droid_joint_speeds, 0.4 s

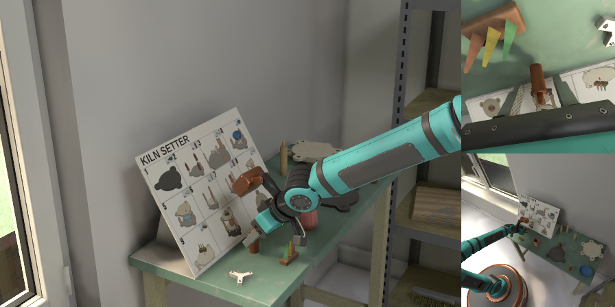R joints -40 -11 133 -23 21 32, 509 335 43, 56 28 -78, -45 89 0, 52. Camera -683 848 789, 87 -33 -37, -37 -93 -3

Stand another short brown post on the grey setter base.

[0.01, 0.06, 0.00, -0.05, -0.06, 0.04, 0.53]
